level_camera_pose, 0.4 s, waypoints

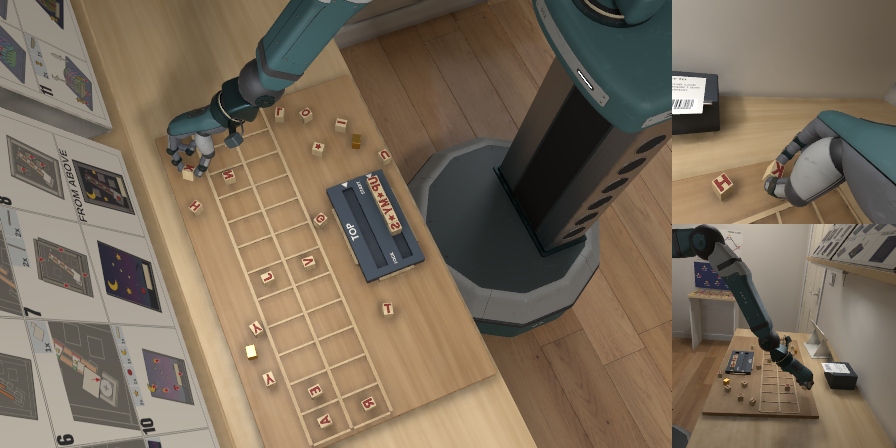R -237 1142 592, -14 90 -41, -94 0 33, 9, tips 15 29 124, 16 62 126, 6 44 71. Base. Camera 1206, 2 92 39, 100 -2 0
R441785398486590459406500533009t500500500i500500500m500500500 B500500500

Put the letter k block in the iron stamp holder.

R475779387496594465401500513006t500503500i500498500
